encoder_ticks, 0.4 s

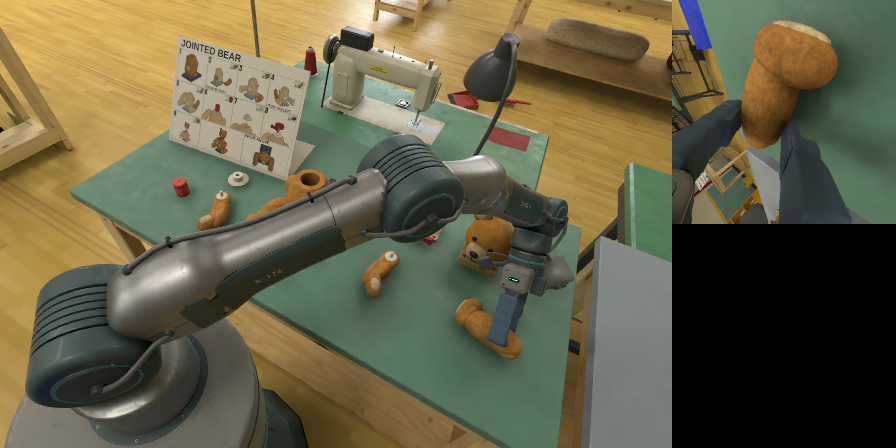R joints 58 68 55 -31 83 79, 266 -612 891, -63 2 -78, 63 -57 -52, 49. Torso joints 214. Base. Camera -94 -281 1551, 65 6 -75, 17 -98 6
2704,2821,2670,1691,2992,2949,49,214,0,0,2048

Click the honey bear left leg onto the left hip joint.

2701,2683,2844,1716,2917,2913,40,214,0,0,2048
